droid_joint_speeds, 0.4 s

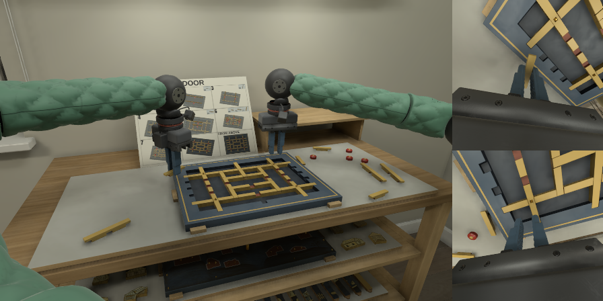R joints 88 37 -79 98 90 -100 -114, 807 -132 72, 0 0 -100, 10 100 0, 17. L joints 108 45 -103 106 101 -86 1, 761 195 74, 1 0 -100, -85 -53 -1, 11. Torso joints 451. Base. Camera 65 252 416, 88 -26 -39, -29 -96 -1

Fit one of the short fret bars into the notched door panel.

[0.01, 0.28, -0.02, 0.04, 0.02, 0.02, -0.10, 0.84, 0.01, -0.01, 0.07, 0.23, 0.02, -0.03, -0.40, 1.00, -0.022, 0.000, 0.000, 0.000]
